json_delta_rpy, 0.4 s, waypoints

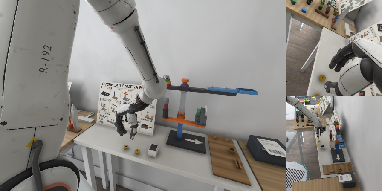R 441 204 100, -1 -1 -100, -6 100 -1, 38, tips 21 36 177, 33 96 178, 9 97 178, -14 57 94, -30 55 85. Camera 74 -211 481, 72 62 -31, 65 -76 1

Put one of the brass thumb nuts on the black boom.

{"arm": {"position": {"x": -2.5, "y": 10.9, "z": -55.2}, "rotation": {"roll": 0.5, "pitch": -0.8, "yaw": 2.1}, "thumb": {"thumb_x": 0.2, "thumb_y": 0.2, "thumb_z": 0.4}, "index": {"index_x": 0.0, "index_y": 0.2, "index_z": 0.0}, "middle": {"middle_x": 0.0, "middle_y": -0.4, "middle_z": 0.5}, "ring": {"ring_x": 0.0, "ring_y": 0.1, "ring_z": -0.1}, "little": {"little_x": 0.4, "little_y": -0.2, "little_z": 0.8}}}
